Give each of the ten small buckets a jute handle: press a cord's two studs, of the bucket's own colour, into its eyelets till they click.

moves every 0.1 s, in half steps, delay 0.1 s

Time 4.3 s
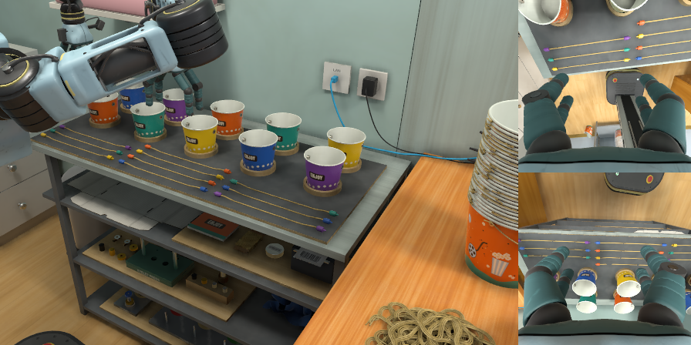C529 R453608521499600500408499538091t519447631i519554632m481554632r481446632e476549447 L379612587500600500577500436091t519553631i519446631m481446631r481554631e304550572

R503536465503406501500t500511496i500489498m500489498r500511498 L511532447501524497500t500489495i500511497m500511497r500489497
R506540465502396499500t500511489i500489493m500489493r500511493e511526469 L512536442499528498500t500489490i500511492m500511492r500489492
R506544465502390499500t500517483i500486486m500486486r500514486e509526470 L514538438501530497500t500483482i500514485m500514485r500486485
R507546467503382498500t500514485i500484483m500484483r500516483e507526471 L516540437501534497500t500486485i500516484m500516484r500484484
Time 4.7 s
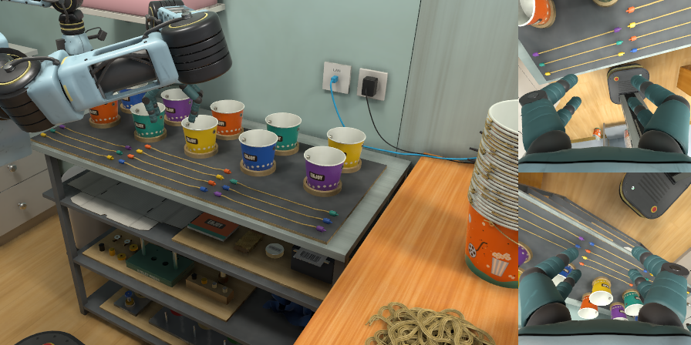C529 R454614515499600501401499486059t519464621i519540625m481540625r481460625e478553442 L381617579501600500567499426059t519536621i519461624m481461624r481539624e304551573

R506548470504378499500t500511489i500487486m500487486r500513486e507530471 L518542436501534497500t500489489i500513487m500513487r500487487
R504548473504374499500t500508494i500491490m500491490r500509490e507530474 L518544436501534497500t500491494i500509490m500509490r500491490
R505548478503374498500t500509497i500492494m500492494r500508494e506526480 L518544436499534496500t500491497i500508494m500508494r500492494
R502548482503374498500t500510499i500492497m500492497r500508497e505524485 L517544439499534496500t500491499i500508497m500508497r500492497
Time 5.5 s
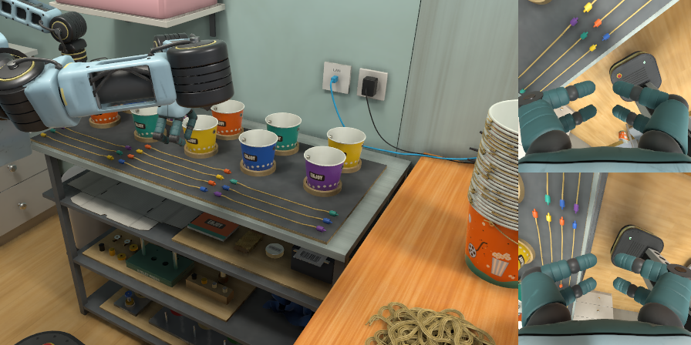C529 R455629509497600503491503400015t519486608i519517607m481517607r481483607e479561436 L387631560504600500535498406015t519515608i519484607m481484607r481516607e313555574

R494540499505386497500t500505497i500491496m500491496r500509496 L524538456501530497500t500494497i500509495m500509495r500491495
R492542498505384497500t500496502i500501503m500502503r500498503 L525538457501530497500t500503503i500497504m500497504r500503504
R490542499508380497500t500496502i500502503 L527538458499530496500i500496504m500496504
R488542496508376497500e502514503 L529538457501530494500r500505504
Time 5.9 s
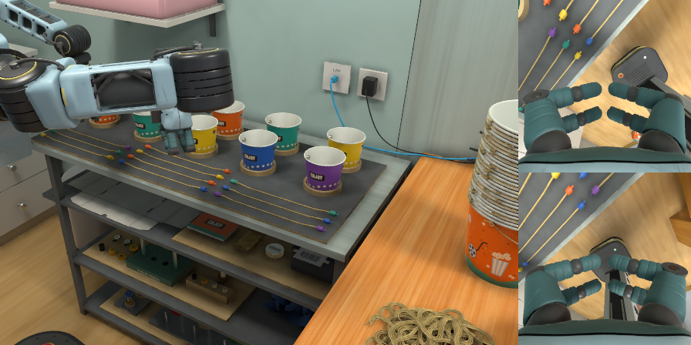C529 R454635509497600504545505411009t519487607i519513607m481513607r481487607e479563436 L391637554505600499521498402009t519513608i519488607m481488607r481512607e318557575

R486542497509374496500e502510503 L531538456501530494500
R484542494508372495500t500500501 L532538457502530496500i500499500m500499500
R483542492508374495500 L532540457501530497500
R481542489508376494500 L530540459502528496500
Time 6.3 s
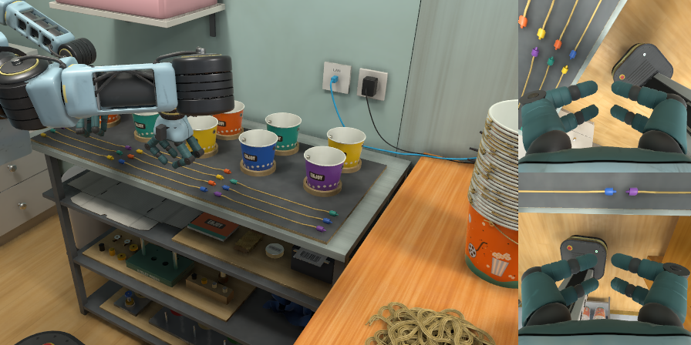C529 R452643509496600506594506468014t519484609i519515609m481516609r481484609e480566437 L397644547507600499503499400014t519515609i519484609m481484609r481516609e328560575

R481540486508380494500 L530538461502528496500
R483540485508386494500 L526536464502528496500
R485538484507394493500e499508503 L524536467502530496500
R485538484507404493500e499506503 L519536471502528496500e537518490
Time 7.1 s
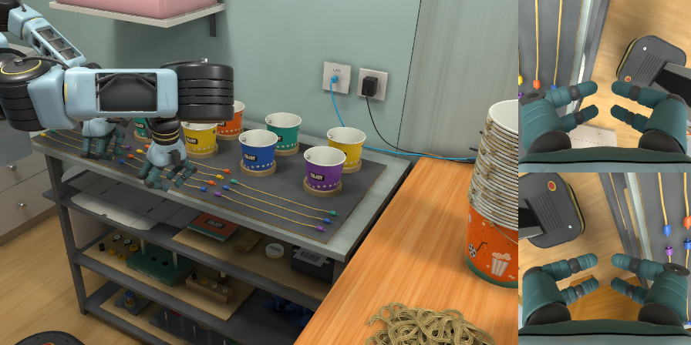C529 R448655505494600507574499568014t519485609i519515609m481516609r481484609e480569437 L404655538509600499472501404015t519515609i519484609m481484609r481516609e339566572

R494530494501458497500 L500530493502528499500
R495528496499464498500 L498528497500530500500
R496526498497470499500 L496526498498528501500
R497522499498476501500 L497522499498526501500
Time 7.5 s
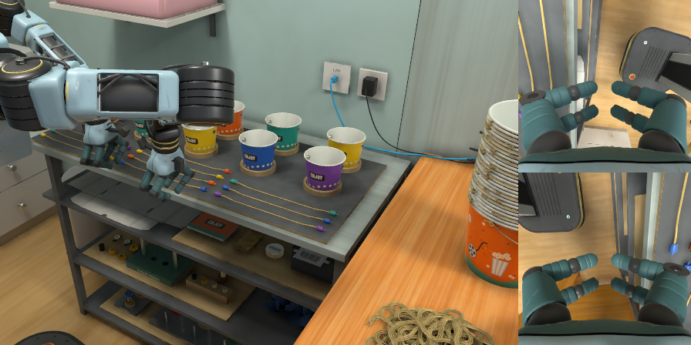C529 R448660504494600506557499582014t519485609i519515609m481516609r481484609e480571439 L404660537508600497457501410015t519515609i519484609m481484609r481516609e341569572

R497516499498484501500 L497516499498520501500
R499510498498490501500
L497504499
hold
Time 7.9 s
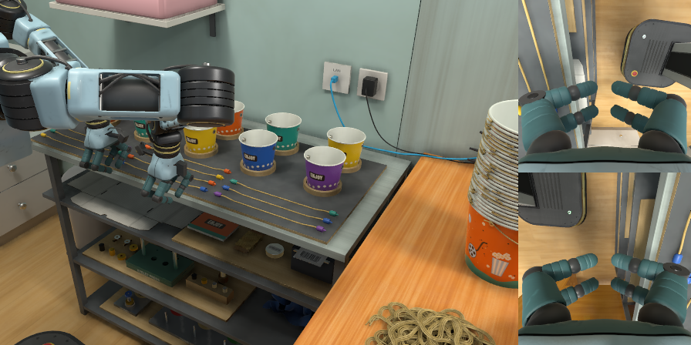C529 R448662504493600505551500586014t519485609i519515609m481516609r481484609e480572440 L404662537508600496449500414015t519515609i519484609m481484609r481516609e341570571

hold
L499500498
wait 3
R497496499 L496498498
hold
hold
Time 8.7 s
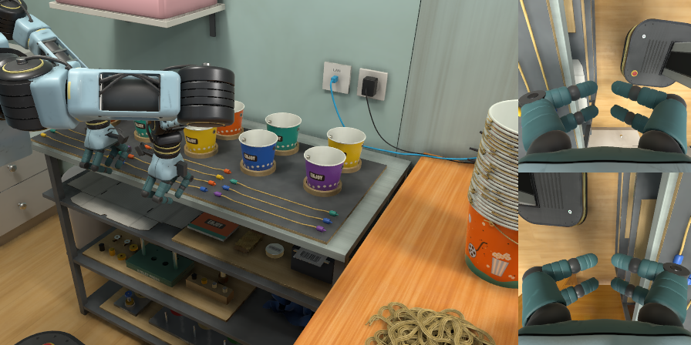C529 R448662504492600504551500586014t519485609i519515609m481516609r481484609e480572440 L404662537508600496449500414015t519515609i519484609m481484609r481516609e341570571

R497498499
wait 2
B503500501
B511500504
B524500508
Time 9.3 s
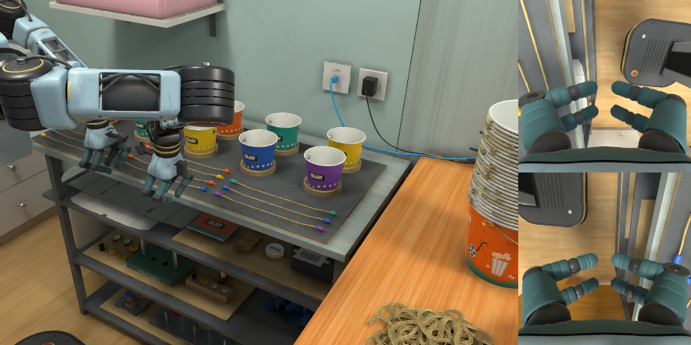C529 R448662504493600505551500586014t519485609i519515609m481516609r481484609e480572441 L404662537508600496449501414015t519515609i519484609m481484609r481516609e341570572

B536500511
B545501514
R500502504 B551501516
B553501517
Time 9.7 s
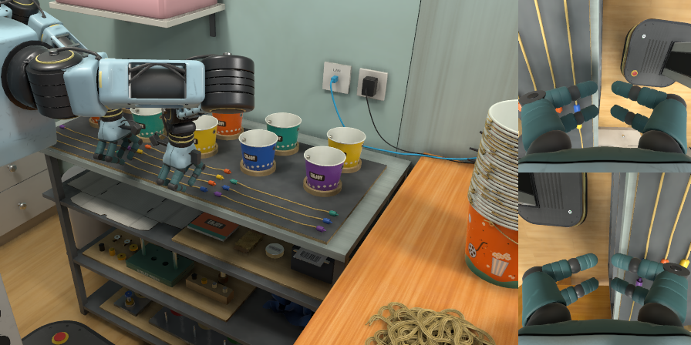C529 R456662523492600504547500588014t519485609i519515609m481516609r481484609e491572461 L411662554508600496453500412015t519515609i519484609m481484609r481516609e347570586

B551501516
L496498498 B545501515
B537501512
B526500509
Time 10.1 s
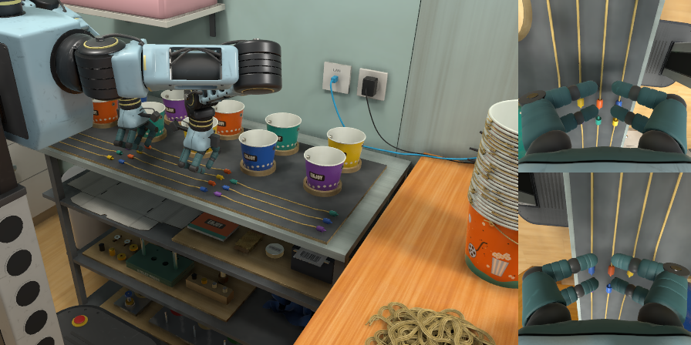C529 R464663544492600503543500590014t519485609i519515609m481516609r481484609e502572482 L418663572508600496457500410015t519515609i519484609m481484609r481516609e353570601

B514500504
hold
hold
hold
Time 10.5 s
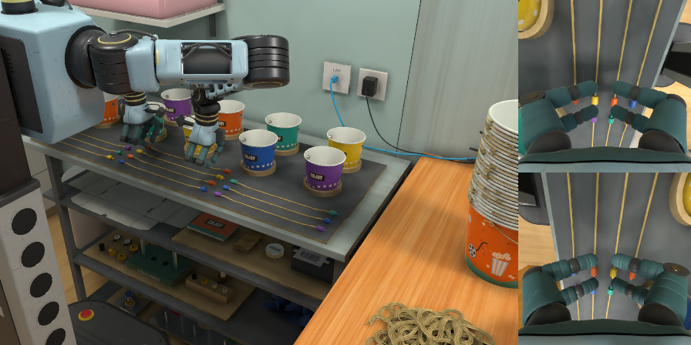C529 R465662546492600504543500590014t519485609i519515609m481516609r481484609e504572486 L419662575508600497457500410015t519515609i519484609m481484609r481516609e354570604

hold
hold
hold
hold
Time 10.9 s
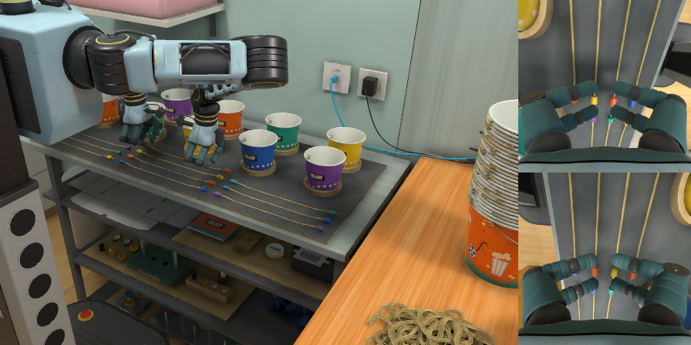C529 R465662547492600504543500590014t519485609i519515609m481516609r481484609e503572486 L419662576508600496457500410015t519515609i519484609m481484609r481516609e354570604

hold
R507504512500504500500 L507504512500504500500
R516512530500506500500 L515512528500506500500
R528520548500510500500 L526520545500510500500
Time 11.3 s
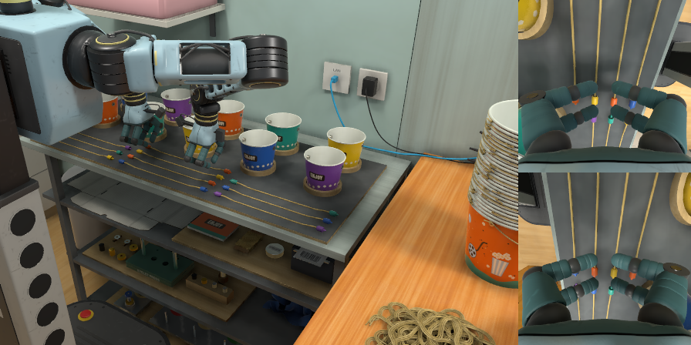C529 R466663548492600504544500590014t519485609i519515609m481516609r481484609e503572487 L420663577508600496456500410015t519515609i519484609m481484609r481516609e354571604

R533524557500512500500 L531524554500512500500
R532522555502512499500 L530522552500512500500
R527518547502510499500 L526520545501510497500
R519512531502508499500 L516512530501508497500
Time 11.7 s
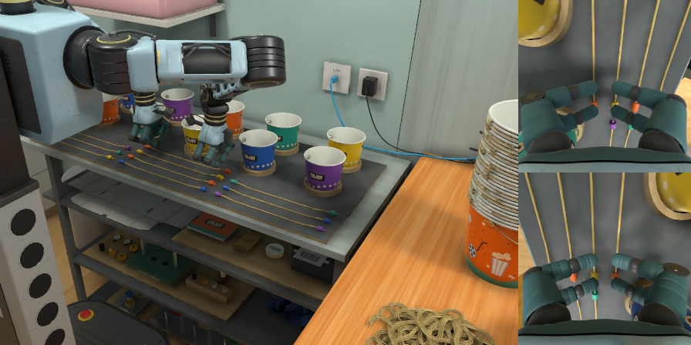C529 R471667557492600504549500587014t519485609i519515609m481516609r481484609e502574494 L425667585507600495451500413015t519515609i519484609m481484609r481516609e356574603

hold
hold
hold
R497498499
hold
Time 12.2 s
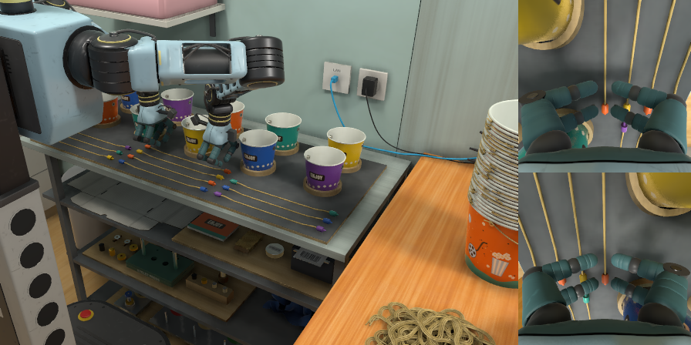C529 R473668559492600505551500586014t519485609i519515609m481516609r481484609e502574495 L426668587508600496449500414015t519515609i519484609m481484609r481516609e356575603

hold
R497506499 L497506499
R497514499 L497514499500498500500
R497524499 L497524499
R500530500 L499530498
R500530500 L499530498500498500500
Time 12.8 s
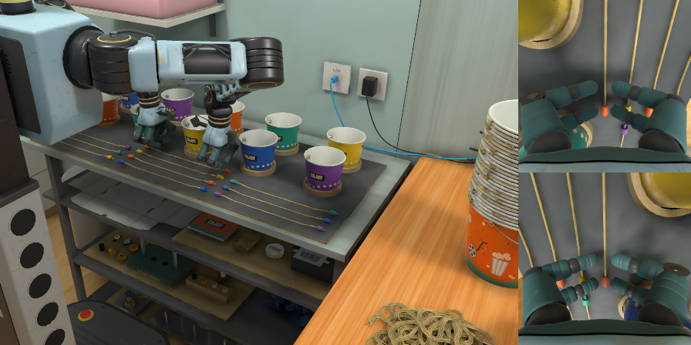C529 R473669559492600505551500586014t519485609i519515609m481516609r481484609e502575496 L426669587508600496449500414015t519515609i519484609m481484609r481516609e357576603

R500526500500502500500 L499526498
hold
L497508499
hold
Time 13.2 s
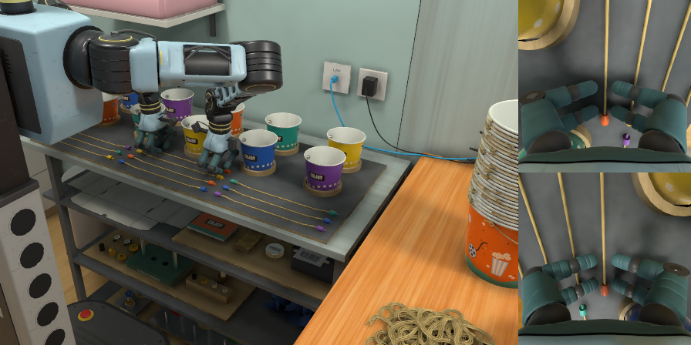C529 R473674559492600504552500586014t519485609i519515609m481516609r481484609e501577497 L426674587508600496450500413015t519515609i519484609m481484609r481516609e358579602

Rt500505500i500495500m500495500r500505500 Lt500495500i500505500m500505500r500495500
hold
Rt500505500i500495500 Lt500495500i500505500m500505500r500495500
Rt500505500i500495500m500495500r500505500 Lt500495500i500505500m500505500r500495500
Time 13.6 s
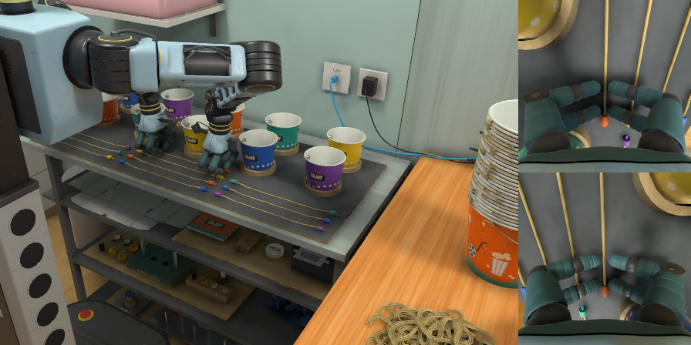C529 R473674559492600505552500585006t519489609i519512609m481512609r481488609e501578497 L426674587508600496450500413007t519511609i519488609m481488609r481512609e358579602

Rt500505500i500495500m500496501 Lt500495500i500505500m500505500r500495500
Rt500505500i500495500m500496501r500504501 Lt500495499i500505500m500505500r500495500
Rt500501500i500499500m500499500r500501500 Lt500495499i500505500m500505500r500495500
Rt500502498i500497498m500496498r500504498 Lt500495500i500505500m500505500r500495500
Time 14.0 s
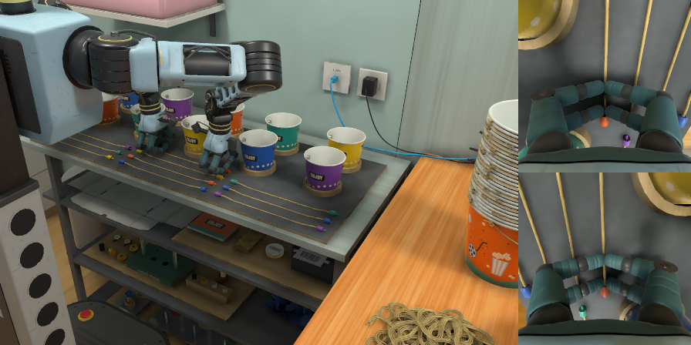C529 R473674559492600505552500585000t519494610i519507610m481509609r481491609e501578497 L426674587508600496450500413000t519506609i519493609m481492609r481508609e358579602

Rt500503498i500495497m500495497r500505497 Lt500495500i500506500m500505500r500495500
Rt500503498 Lm500500499r500500499
Ri500496498r500503498 Lt500497497i500504497m500503498r500497498
R499500498t500502499i500498499m500498499 Lt500495495i500507494m500506496r500494496
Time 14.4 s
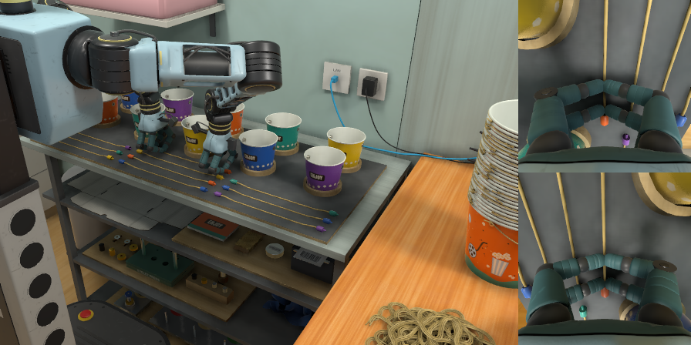C529 R473674559492600504552500585000t519494609i519506609m481508609r481493609e501578497 L426674587507600496450500413000t519504612i519493612m481493610r481508610e358579602

Li500507493
hold
Ri500497498m500497498
R499494498t500502498 L497496499i500507495
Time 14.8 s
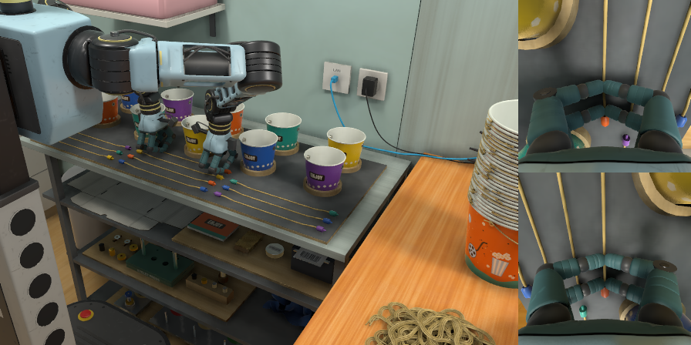C529 R473674559492600505552500585000t519494609i519507609m481508609r481493609e501578497 L426674587507600496450500413000t519504610i519493611m481493609r481507610e358579602

R495486496i500496497r500503498 L495488496
R494476492t500503498m500496498 L493478490
R487468484 L489468483
R476458468t500502499i500498499m500497499r500502499 L479458466r500494496
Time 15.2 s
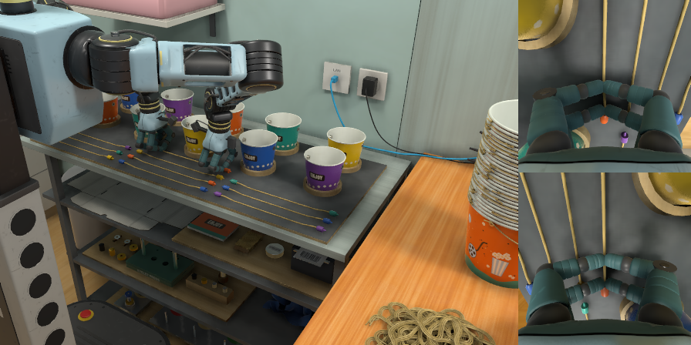C529 R472671558492600505552500585000t519495609i519506609m481507609r481493609e502576496 L425671586508600496450500413000t519504610i519493611m481493610r481507610e357577603

R467452452500498500500e510476463 L473450449
R460452442e509474461 L467452438500502500500
R462456446i500497498m500498498 L469458442m500506496
R472470461m500497498r500503498 L476472459
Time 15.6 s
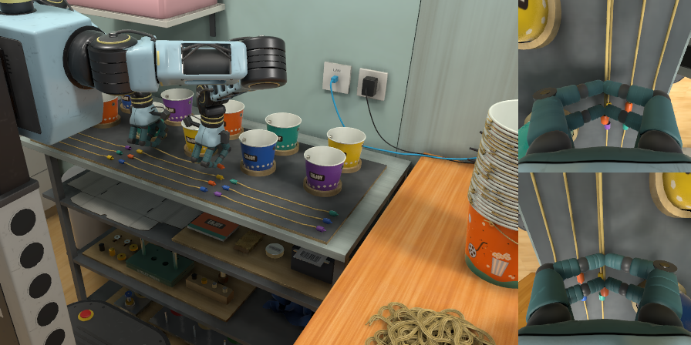C529 R467664551492600505551500586000t519494609i519507609m481507609r481492609e503572489 L421664578508600496450501414000t519504610i519493611m481493610r481507610e354572604

Ri500496497
Rt500503498m500496497r500504497
hold
Ri500496497 L499498498
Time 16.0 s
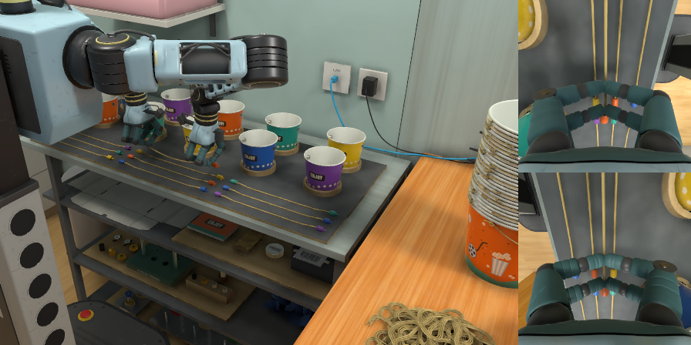C529 R465662548492600505551500586000t519495609i519507609m481507609r481493609e503572487 L420662575508600496449500414000t519504610i519493611m481493610r481507610e354571604

hold
hold
hold
hold
